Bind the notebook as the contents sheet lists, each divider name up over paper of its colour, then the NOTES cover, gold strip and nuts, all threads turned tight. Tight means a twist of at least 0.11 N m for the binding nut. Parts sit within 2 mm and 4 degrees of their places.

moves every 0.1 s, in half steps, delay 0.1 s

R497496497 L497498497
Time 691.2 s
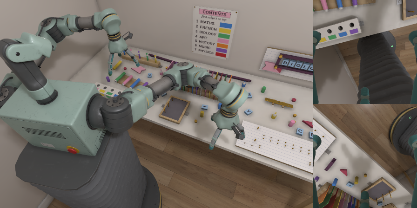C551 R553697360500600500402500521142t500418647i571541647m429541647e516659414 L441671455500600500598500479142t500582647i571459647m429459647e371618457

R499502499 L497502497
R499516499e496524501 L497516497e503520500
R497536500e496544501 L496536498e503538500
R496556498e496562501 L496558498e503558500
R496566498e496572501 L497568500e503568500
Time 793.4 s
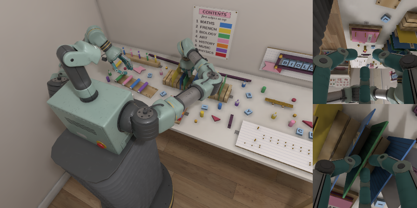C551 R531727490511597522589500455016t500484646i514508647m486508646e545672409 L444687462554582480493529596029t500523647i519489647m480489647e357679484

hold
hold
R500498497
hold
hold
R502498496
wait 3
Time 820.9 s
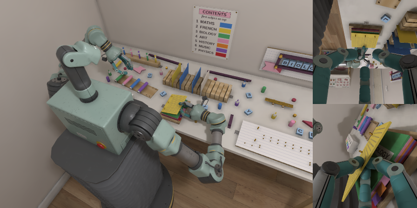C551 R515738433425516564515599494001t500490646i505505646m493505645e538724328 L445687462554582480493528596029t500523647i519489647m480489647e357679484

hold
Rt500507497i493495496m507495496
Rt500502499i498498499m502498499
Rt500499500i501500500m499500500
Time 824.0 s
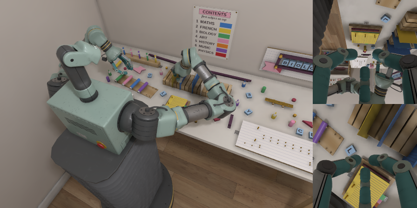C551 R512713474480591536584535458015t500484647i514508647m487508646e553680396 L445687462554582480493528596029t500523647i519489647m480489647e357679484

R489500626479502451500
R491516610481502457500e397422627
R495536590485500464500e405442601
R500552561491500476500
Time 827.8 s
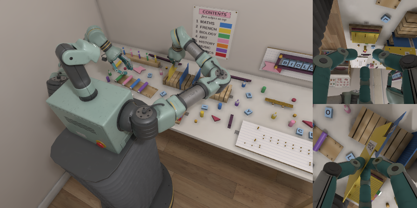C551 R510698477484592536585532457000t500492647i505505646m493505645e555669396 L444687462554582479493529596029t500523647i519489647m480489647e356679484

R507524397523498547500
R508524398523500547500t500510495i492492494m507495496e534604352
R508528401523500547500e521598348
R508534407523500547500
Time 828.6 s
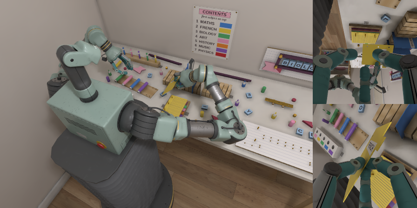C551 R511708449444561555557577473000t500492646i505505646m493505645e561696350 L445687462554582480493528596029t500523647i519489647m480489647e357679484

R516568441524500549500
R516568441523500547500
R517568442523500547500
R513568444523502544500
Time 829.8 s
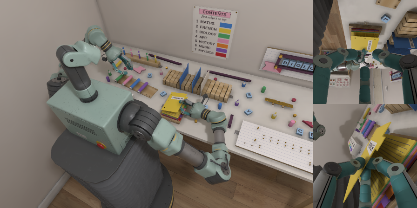C551 R515733433426514565514599495000t500492646i505505646m493506645e543717326 L445687462554582480493529596029t500523647i519489647m480489647e357679484

hold
R500502497499502501500
R503504497498502504500
R503508497
R501508499500502503500
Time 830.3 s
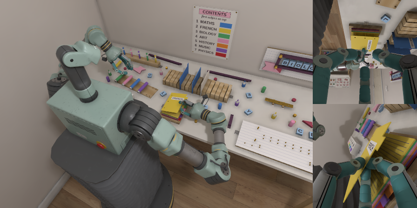C551 R516733433426514566513599494000t500492646i505505646m493506645e543717326 L445687462554582480493528596029t500523647i519489647m480489647e357679484

R499508499
R497508500
R497510500
R496512498500500497500
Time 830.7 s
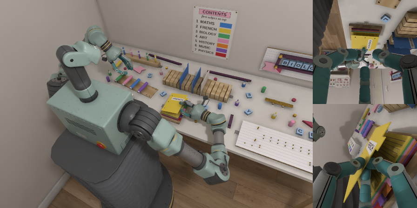C551 R516735433426513566512599494000t500492646i505505646m493506645e542718326 L445687462554582480493528596029t500523647i519489647m480489647e357679484

R497510500
hold
R497500500499500499500
hold
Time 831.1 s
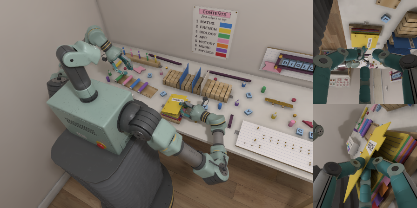C551 R515737433426514566513599494000t500492646i505505646m493506645e542719326 L445687462554582480493528596029t500523647i519489647m480489647e357679484

Rm506495497
hold
Rt500508496i495494497m504496498
Rt500503499i498498499m502499499
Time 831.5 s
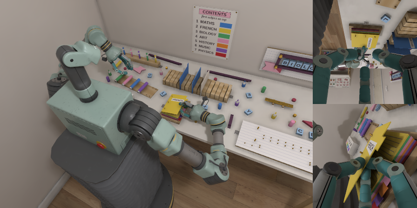C551 R515737433426514566513599493000t500492646i506505646m493506646e542718326 L445687462554582480493528596029t500523647i519489647m480489647e357679484

R499498499t500499500i501500500m499500500
Rt500498500i502501500m498501500
Rt500497499i503501499m497501499
Rt500496499i504502499m496502499
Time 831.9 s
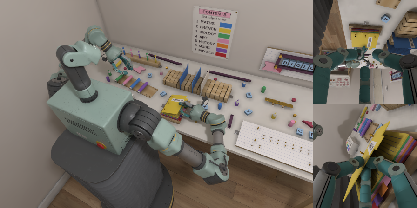C551 R515737433426515566513599493005t500489647i507506646m491507645e542718326 L445687462554582480493528596029t500523647i519489647m480489647e357679484

Rt500495500i505502500m495502501
Ri505501501m495502502
R502496496
R513492490497500494500m497500500
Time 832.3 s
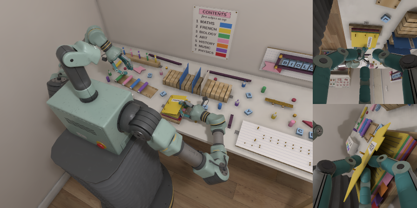C551 R515737433426514566513599493015t500485647i512508646m486509646e542718326 L445687462554582480493528596029t500523647i519489647m480489647e357679484

R529482484493500487500m500499500
R540458478488500476500
R543432479485500467500
R537416493481500460500
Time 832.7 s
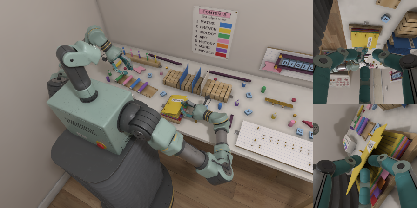C551 R521733431428525565523597488015t500485647i513508647m486508647e547711324 L445687462554582480493528596029t500523647i519489647m480489647e357679484

R529414511477500456500
R523426533476500454500
R520438550476500451500
R520448561476500451500
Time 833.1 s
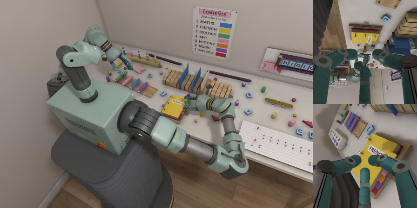C551 R525722434436548560545587477015t500485647i513508647m486508646e558696328 L445687462554582480493528596029t500523647i519489647m480489647e357679484

R518452566476500451500
R518454568476502451500
R516456570476502451500
R519458573476502448500
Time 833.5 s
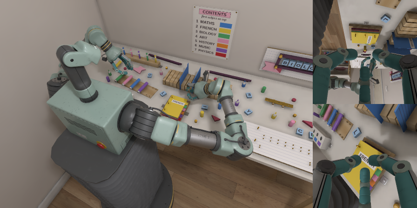C551 R528717444451570552564569467015t500485647i513508647m486508646e563690344 L445687462554582480493528596029t500523647i519489647m480489647e357679484

R520462577476500448500
R526470586476500448500
R528480594476500451500
R531488600476500451500
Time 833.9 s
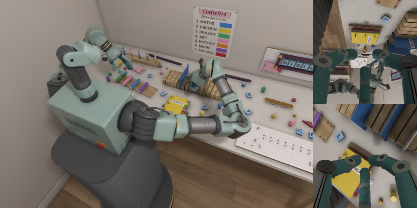C551 R533713456472587541579545459015t500485647i513508647m486508646e564682366 L445687462554582480493528596029t500523647i519489647m480489647e357679484

R532494604477500450500
R534496606476500448500
R534500603477500450500
R531514591480500456500e441460627
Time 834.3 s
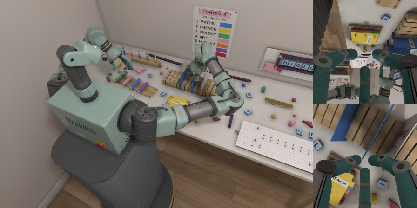C551 R539713472495596529588518455015t500485647i513508647m486508646e559672388 L445687462554582480493528596029t500523647i519489647m480489647e357679484

R526534577484500463500e443482600
R520552553e454510571
R513560531495500486500
R508560514
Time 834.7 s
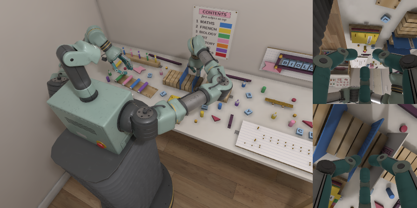C551 R543720482510597522589501455015t500485647i513508647m486508646e552671400 L444687462554582479493529596029t500523647i519489647m480489647e357679484

R503552506
R501534501
R500518500
hold
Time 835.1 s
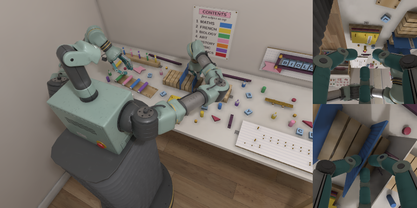C551 R544727483511597522589500455015t500485647i513508647m486508646e551674401 L444687462554582480493528596029t500523647i519489647m480489647e357679484

hold
hold
R499500499t500504500i497498500m503498500
R499504499t500505500i496498500m504498500
Rt500505500i496497500m504498500
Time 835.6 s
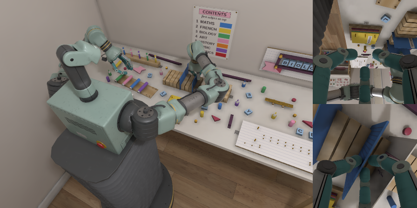C551 R544727483511597522589500455010t500488647i511507647m488507647e551675401 L444687462554582480493529596029t500523647i519489647m480489647e357679484

R500504497t500505500i495497500m504497500
Rt500500499i495497500m504497500
Rt500499500i495496500m500499500
Rt500504498i497497498m502498498
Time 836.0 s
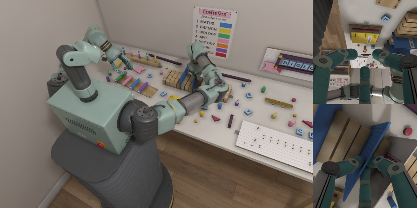C551 R544728483511597522589500455004t500488647i507505648m491505647e551675401 L444687462554582480493529596029t500523647i519489647m480489647e357679484

Rt500509497i495496496m505497496
Rt500511495i491494493m510494494
R497494497t500510495i490492492m510493494
R497472497
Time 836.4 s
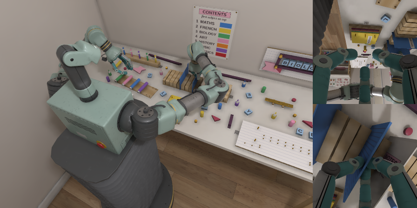C551 R544728483511597522589500455001t500490647i506505646m493505646e551675401 L444687462554582479493529596029t500523647i519489647m480489647e357679484

R499444496
R497406491i492493494
R495378486
R489360477
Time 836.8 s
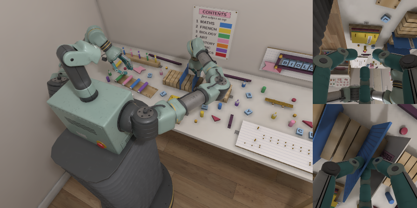C551 R543718483511597522589500455001t500490647i506505646m493505645e552669401 L444687462554582479493529596029t500523647i519489647m480489647e357679484

R483358467501500501500e513422490
R476378451505500511500e522450471
R469410435511500523500
R465452428517500536500
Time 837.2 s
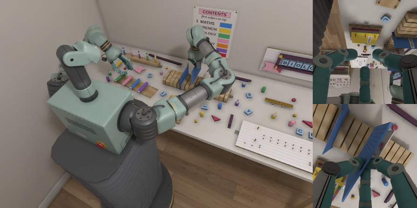C551 R540698477507597524589505455001t500490647i505505646m493505645e556659397 L444687462554582479493529596029t500523647i519489647m480489647e357679484

R465486423521500543500
R464510421523498547500
R464518421523498547500
R464522421524498549500
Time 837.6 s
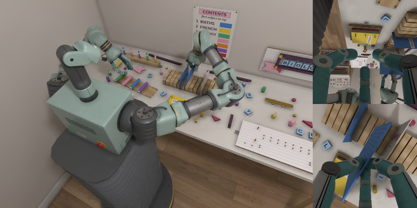C551 R534698466485592535585530457001t500490647i505505646m493505645e562669382 L445687462554582479493529596029t500523647i519489647m480489647e357679484

R464522421524500549500
R464524421524500549500
R463524423524500549500
R464528424524500549500e492584384
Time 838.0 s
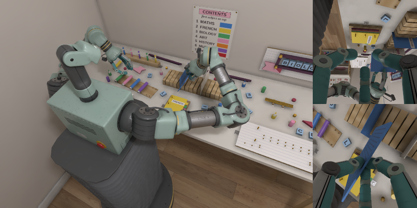C551 R528702455463580547575556463001t500490647i505505646m493505645e565682364 L445687462554582479493529596029t500523647i519489647m480489647e357679484

R465532428524498549500
R469542438524498549500t500510495i493492495m508494495
R473552445524498549500i491493494m509494495
R476560454524500549500
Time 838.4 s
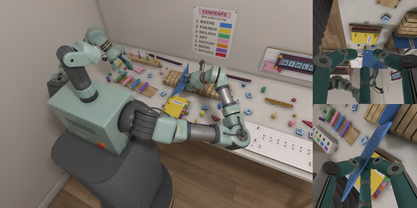C551 R522707445444562555558577473001t500490647i506505646m493505645e562694346 L445687462554582480493528596029t500523647i519489647m480489647e357679484

R477566456524500549500
R479568457524500549500
R480570458524500549500
R478568460523500547500
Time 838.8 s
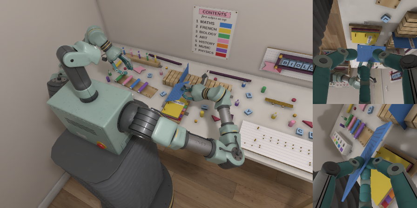C551 R519717439431538562536592484001t500490647i506505646m493505646e554706333 L445687462554582480493528596029t500523647i519489647m480489647e357679484

R480568461521500546500
R483566467519500540500
R485564473515500530500
R491556484509500519500
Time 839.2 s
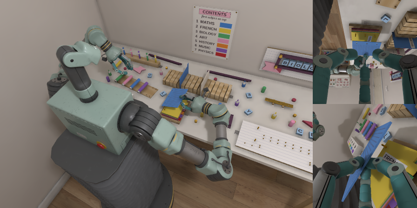C551 R516727434425515565515599494001t500490647i506505646m494505646e543718327 L445687462554582480493528596029t500523647i519489647m480489647e357679484

R493548490
R496532496
hold
hold
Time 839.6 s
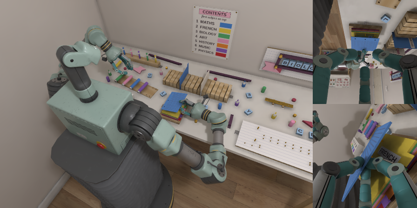C551 R515733433424511565511599496001t500490647i506505646m494505646e540721327 L445687462554582480493528596029t500523647i519489647m480489647e357679484

hold
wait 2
R500500500
R501504499
R501508499
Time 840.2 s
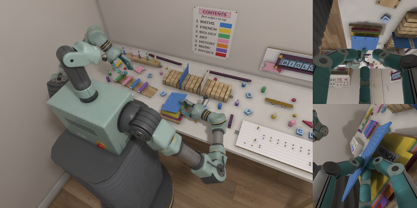C551 R516734433424511565511599496001t500490647i506505646m494505646e540721327 L445687462554582480493528596029t500523647i519489647m480489647e357679484

R499508499
R499508499
R499508499
R497506500499500496500
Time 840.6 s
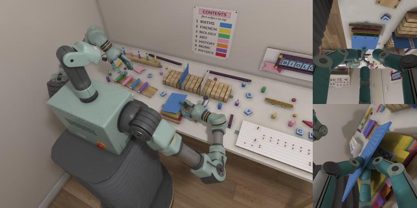C551 R516735433424511565511599496001t500490647i506505646m494505646e539722328 L445687462554582480493528596029t500523647i519489647m480489647e357679484

R496502498496500490500
R496498498495500489500
R496496498495500489500
Rm509493494
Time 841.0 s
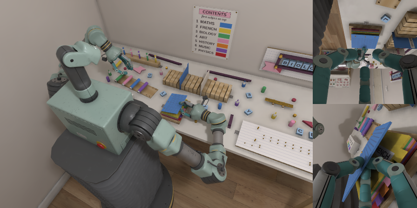C551 R515736433425516564516599494001t500490647i506505646m494505646e540720327 L445687462554582480493528596029t500523647i519489647m480489647e357679484

hold
hold
hold
R499498499t500507497i493494496m506494496
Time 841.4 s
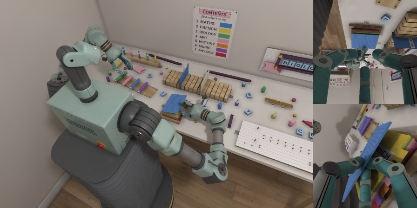C551 R515736433425517564517598493001t500490647i506505646m494505645e541720327 L445687462554582480493528596029t500523647i519489647m480489647e357679484

Rt500502499i498498499m502498499
Rt500499500i501500500m499500500
Rt500498500i502501500m498501500
Rt500497499i503502499m497502499
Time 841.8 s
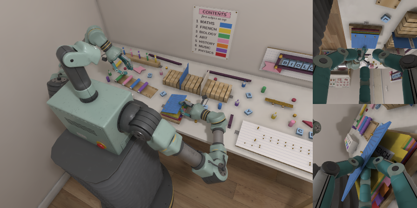C551 R515736433425518564517598493004t500488647i507506647m492506646e541720327 L445687462554582480493528596029t500523647i519489647m480489647e357679484

Rt500497500i504502500m496502500
Rt500497499i505502500m495502500
Rt500498500i505501501m496501501
R500496497499500499500m497501501
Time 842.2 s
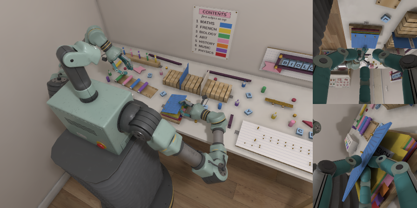C551 R515736433425517564517598493013t500485646i512508646m488508646e541720327 L445687462554582480493528596029t500523647i519489647m480489647e357679484

R513492490497500494500m498500501
R529482484493500487500i501500500
R540458478489500477500
R542436480485500470500e556424486
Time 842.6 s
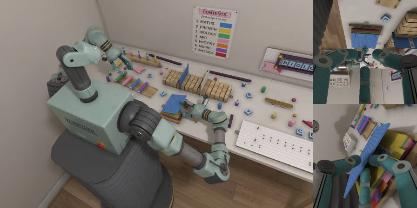C551 R519734431426523564522597490016t500484647i513508647m486508647e544716326 L445687462554582480493528596029t500523647i519489647m480489647e357679484

R533418494483500461500e565414502
R519414515479500457500
R503426541477500453500m501499500
R494440563476502451500
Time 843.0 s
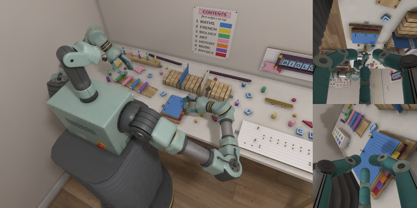C551 R523723432433545560542589481016t500484647i513508647m486508647e554703327 L445687462554582480493528596029t500523647i519489647m480489647e357679484

R489452576476502451500
R488456583476502451500
R486456585477502453500
R486456587479502451500
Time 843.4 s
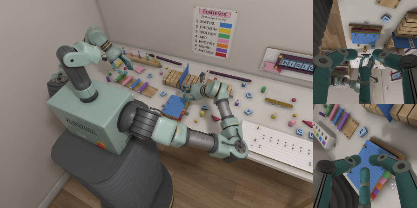C551 R522718444447567552562572470015t500484647i514508647m486508647e561696346 L445687462554582480493528596029t500523647i519489647m480489647e357679484

R488458589477502450500
R492464593477502450500
R494472602477502450500
R498480609477502450500
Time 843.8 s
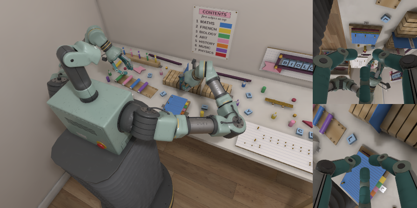C551 R521713458467584543578550462015t500484647i514508647m486508647e562688370 L445687462554582480493528596029t500523647i519489647m480489647e357679484

R502488616477502450500
R505494619477502450500
R507496620477502450500
R507502618477502453500
